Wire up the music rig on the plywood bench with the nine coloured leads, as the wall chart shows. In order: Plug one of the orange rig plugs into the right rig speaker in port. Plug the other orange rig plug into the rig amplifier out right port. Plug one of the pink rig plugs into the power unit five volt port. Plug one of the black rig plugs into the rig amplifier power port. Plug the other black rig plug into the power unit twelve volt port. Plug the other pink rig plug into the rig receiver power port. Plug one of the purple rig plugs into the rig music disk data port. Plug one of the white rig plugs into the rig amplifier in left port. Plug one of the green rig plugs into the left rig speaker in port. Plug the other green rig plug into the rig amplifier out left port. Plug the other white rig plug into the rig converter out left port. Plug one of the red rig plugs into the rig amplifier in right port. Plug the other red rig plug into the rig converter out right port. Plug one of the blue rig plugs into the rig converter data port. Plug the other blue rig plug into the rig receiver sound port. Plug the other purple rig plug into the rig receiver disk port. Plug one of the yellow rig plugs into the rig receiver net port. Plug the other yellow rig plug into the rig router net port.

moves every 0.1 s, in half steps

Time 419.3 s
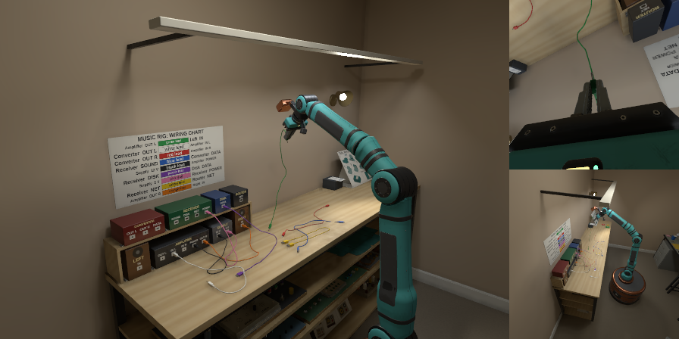C514 R538561657467574559414503449010

R514314496558474484500
R514326492552476480500
R512352482547476478500
R506382469542476476500
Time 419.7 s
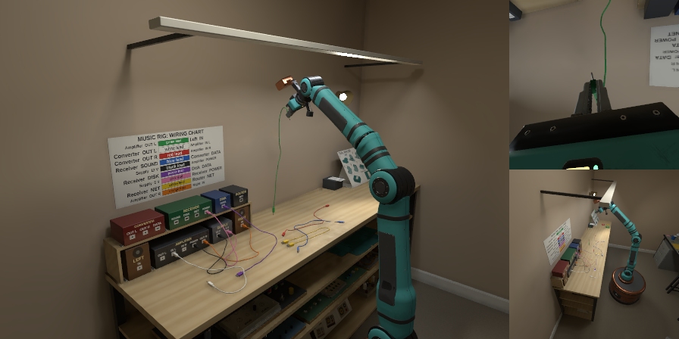C514 R540530655465556575426532441010

R499418446538474477500
R491446423534474477500
R481464395531470480500
R476472373527468482500
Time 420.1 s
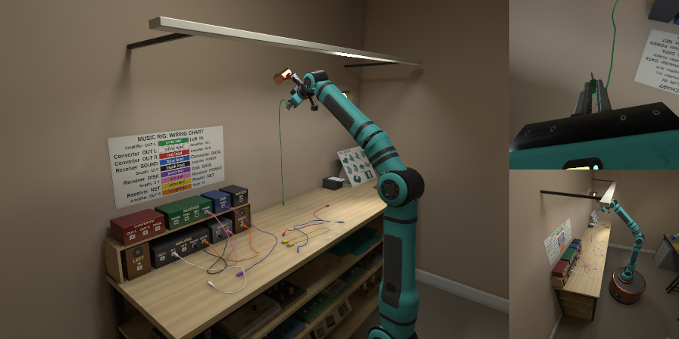C514 R538521643459546579441553439010

R467474353522466484500
R462476340517464484500
R457476334514464487500
R451478331512462488500
